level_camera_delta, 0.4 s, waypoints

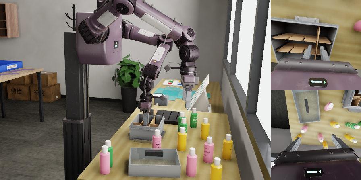R 226 330 1225, 0 100 0, 5 0 100, 110. L 68 534 1530, 0 100 1, -22 1 -98, 30. Base. Camera 624, 0 23 97, 100 -2 0

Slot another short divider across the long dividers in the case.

R500500500500500501500 L511458548500470500500 B500500500
